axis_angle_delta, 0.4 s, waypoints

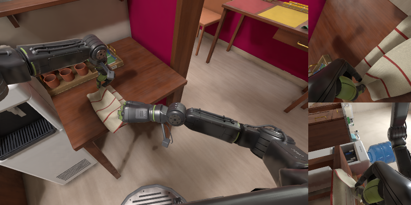R 429 70 48, 58 53 -61, -24 84 49, 0, tips 11 39 123, 18 49 123, 6 45 63, -10 43 56, -22 41 51. L 600 170 52, -4 61 -79, -56 64 52, 0, tips 15 -40 124, 17 -54 125, 6 -45 63, -10 -43 56, -22 -42 51. Base. Head -8 52. Camera 98 -11 535, 61 -9 -79, -14 -99 0

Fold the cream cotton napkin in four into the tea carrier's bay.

right position: 0.2 -0.2 -0.3; rotation: 0.88 0.46 0.06 1.3; thumb: 0.5 1.2 -0.4; index: 0.1 -0.7 -0.3; middle: 0.0 0.0 0.0; ring: 0.0 0.0 0.0; little: 0.1 -0.1 0.1
left position: 0.1 -0.3 -0.3; rotation: 0.92 0.40 -0.03 1.2; thumb: 0.1 -1.1 -0.4; index: 0.1 1.0 -0.4; middle: 0.0 0.0 0.0; ring: 0.0 0.0 0.0; little: 0.0 0.0 0.0
base: 0.0 0.0 0.0
head: -0.1 -0.1
